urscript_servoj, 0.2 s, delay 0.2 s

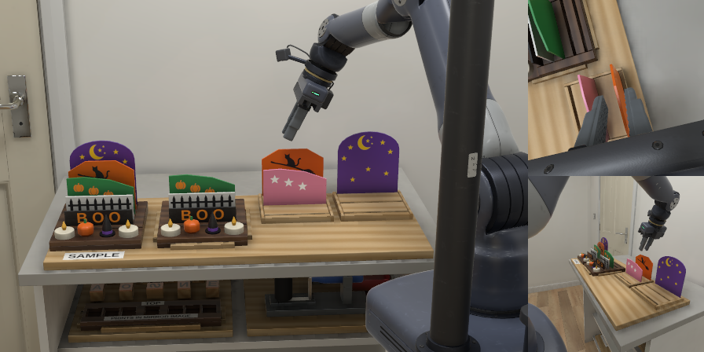R joints -1 45 63 28 65 99, 639 105 171, 14 42 -90, 95 -31 0, 23. Torso joints 512. Camera -976 775 708, 88 -33 -34, -36 -93 -1
servoj([-0.0188, 0.7879, 1.1007, 0.4821, 1.1375, 1.7200])
rq_move(202)
set_torso([0.512])

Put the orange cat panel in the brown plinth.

servoj([-0.0091, 0.7997, 1.0990, 0.4845, 1.1344, 1.7060])
